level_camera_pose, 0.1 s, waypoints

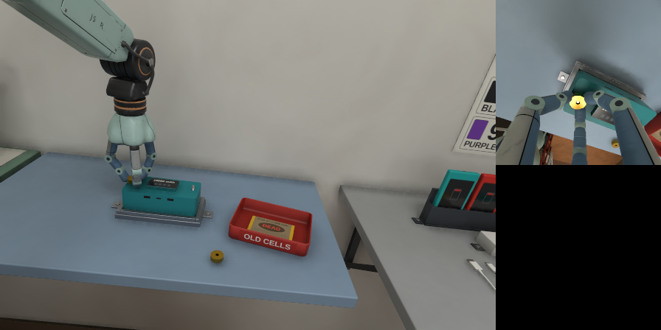R -211 345 589, 0 100 0, 100 0 -9, 18, tips 0 -18 146, 13 10 146, -13 11 145. Camera 1275, 5 44 90, 99 -12 0
R447586397500600500600500491018t500500500i500500500m500500500

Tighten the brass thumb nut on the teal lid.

R447586397500600500600500491004t500503499i496498499m502496499
